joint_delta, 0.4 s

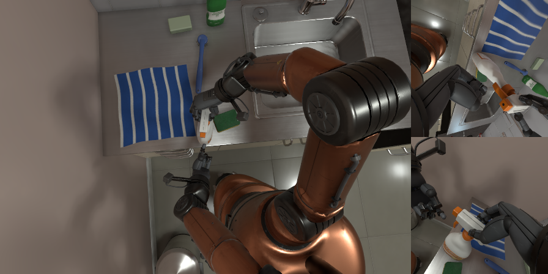R joints 67 7 -6 128 -121 -44 72, 240 -435 259, 5 35 -94, 99 -14 0, 17, tips 12 23 104, 16 54 105, 2 53 105, -11 52 103. L joints -65 69 -19 101 98 45 39, 247 -354 217, -34 -94 -7, -3 -7 100, 0, tips 18 -37 68, 15 -39 104, 5 -37 63, -8 -34 55. Torso joints 278. Camera 255 -272 998, -2 -14 -99, -100 9 0

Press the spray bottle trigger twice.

R500505500501503503496485t502539479i501475489m502488494r501492497 L498503501492497497508500t500500500i500499501m500501500r500500500
